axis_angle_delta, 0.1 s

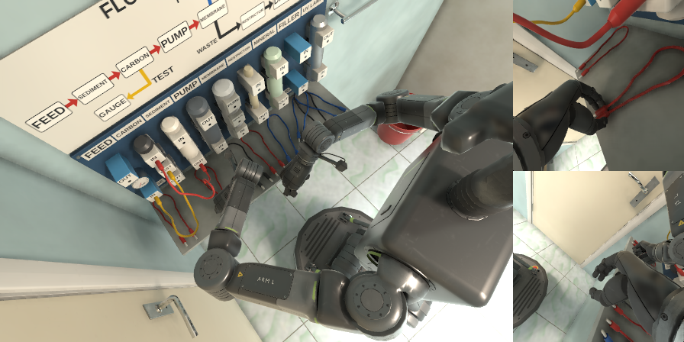R 302 24 61, 0 0 -100, 9 100 0, 21, tips 15 29 124, 24 64 125, 6 65 125, -10 40 66, -22 39 60. L 471 204 20, 0 0 -100, -35 -94 0, 21, tips 15 -29 124, 24 -65 126, 6 -65 125, -10 -42 58, -22 -41 53. Base. Camera 151 279 972, 31 -23 -92, -79 -61 -11

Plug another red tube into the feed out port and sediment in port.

right position: 0.0 0.0 0.0; gripper: 2.1; thumb: 0.0 0.0 0.0; index: 0.0 0.0 0.0; middle: 0.0 0.0 0.0; ring: 0.0 0.0 0.1; little: 0.0 0.0 0.0
left position: 0.0 0.0 -0.1; rotation: -0.87 0.48 -0.13 0.2; gripper: 2.3; thumb: 0.0 0.1 -0.1; index: 0.0 0.0 0.0; middle: 0.0 0.0 -0.1; ring: 0.0 -0.1 -0.1; little: 0.0 0.0 -0.1
base: 0.0 0.0 0.0
